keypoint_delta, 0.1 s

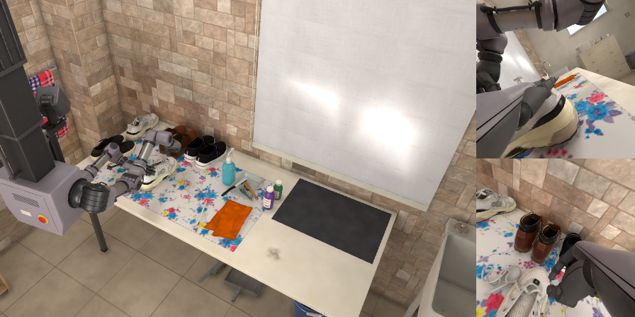R -372 1445 1771, -21 98 4, 48 7 88, 1, tips 15 35 124, 21 57 125, 5 43 75, -11 40 65, -27 38 60. L -531 1547 1639, 41 86 -29, -84 49 26, 32, tips 55 -104 74, 31 -149 89, 5 -153 102, -20 -145 97, -45 -127 79. Base. Camera 2333, 1 64 77, 100 -2 0

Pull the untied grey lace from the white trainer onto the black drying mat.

R498502498498500496502500504t500499500i500502501m500500500r500500500l500500500 L503511495497497494474515502t490497500i492503501m500500500r510516514l502499497 B500500500
